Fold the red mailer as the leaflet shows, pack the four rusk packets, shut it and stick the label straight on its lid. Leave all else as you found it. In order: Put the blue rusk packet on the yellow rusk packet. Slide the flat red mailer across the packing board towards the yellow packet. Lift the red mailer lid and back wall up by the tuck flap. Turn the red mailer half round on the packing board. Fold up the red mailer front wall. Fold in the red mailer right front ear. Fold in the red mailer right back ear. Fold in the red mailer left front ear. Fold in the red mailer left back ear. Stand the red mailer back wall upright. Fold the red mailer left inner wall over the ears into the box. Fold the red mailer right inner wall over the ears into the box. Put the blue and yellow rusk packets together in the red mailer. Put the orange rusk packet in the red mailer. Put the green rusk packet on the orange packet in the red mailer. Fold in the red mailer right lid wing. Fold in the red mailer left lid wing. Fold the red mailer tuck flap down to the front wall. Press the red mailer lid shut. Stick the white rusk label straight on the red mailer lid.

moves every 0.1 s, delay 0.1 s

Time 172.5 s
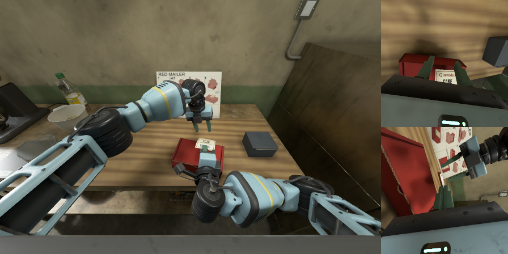C542 R511601326507526596507404526000e583601281 L517605358525597501593476474048e447556304 E500542

R500517497 L501500499500500500494
R499517495 L506502495500500500494
R498516493 L513504491500500500494
R498515493e499515486 L514503491500500500496
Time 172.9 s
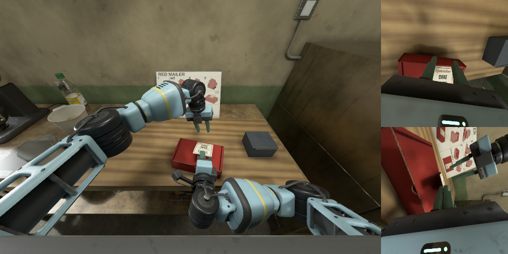C542 R511608325507526596507404526000e583604278 L518605356525597501593476474036e448556303 E500542

R499515493e499515485
R499511496
R499504499
hold
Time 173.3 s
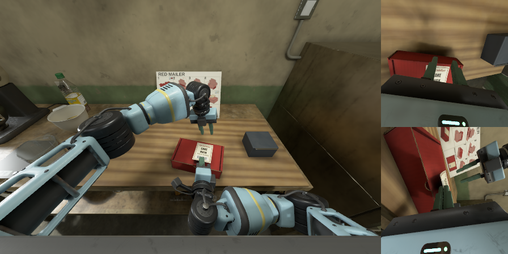C542 R510613323507526596507404526000e583608274 L521606355525597501594476474034e448556303 E500542

hold
hold
L498504492500500506500
R500500500 L496508484500500512500
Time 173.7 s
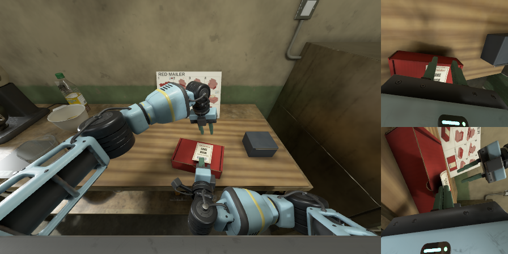C542 R510613322507526596507404526000e583608274 L521606353522597501594478474034e449556303 E500542

L495510480500501514500
L495511481499501514500
L495516481499500511500
L495521482500500507500
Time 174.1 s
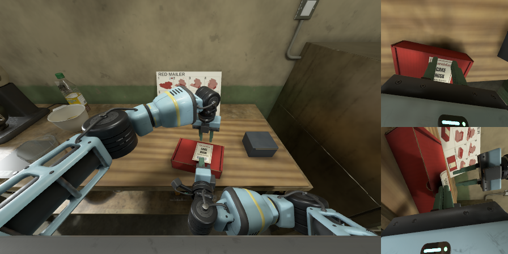C542 R510613322507526596507404526000e583607274 L519612345504600501596497474034e451556303 E500542

L496521489
R500500500500500500515 L499516496
R500499500 L500511500
R500498499
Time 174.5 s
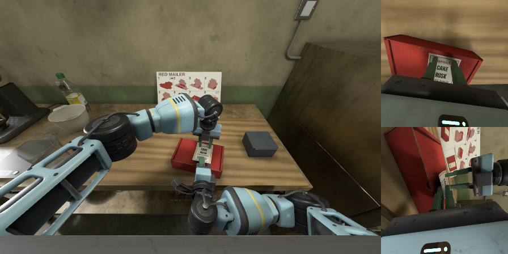C542 R510613323507526596507404526015e583607275 L518616343501600502596499474034e450558303 E500542

hold
R499499498
R499499491e497508492
R499499483e495515483
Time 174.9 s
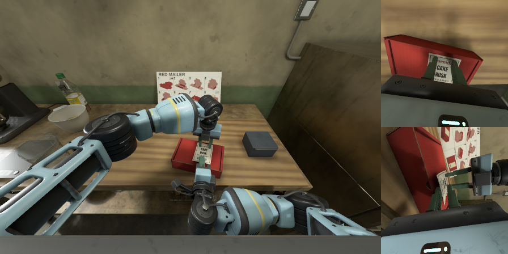C542 R510613321507527596507404526015e583609273 L518616343501600502596499474034e450558303 E500542

R499499478e494519478
R499499476500500500512e494519476 L499510499
R503500473e498520470 L499503498498500501500
R507501470501500500523e502520464 L498495494
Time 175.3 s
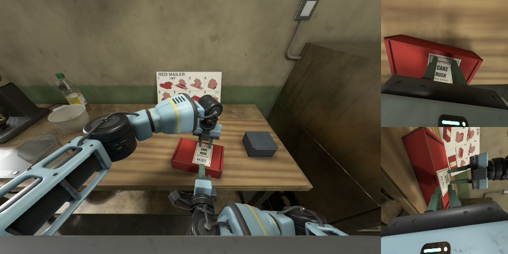C542 R510612309507527596507404527027e581617262 L518616342501600501596499474034e450558303 E500542

R509502468e504519459 L495495481
R508501468e505513464 L492498472
R505501480500501500500 L494508478
R502501493 L497516491
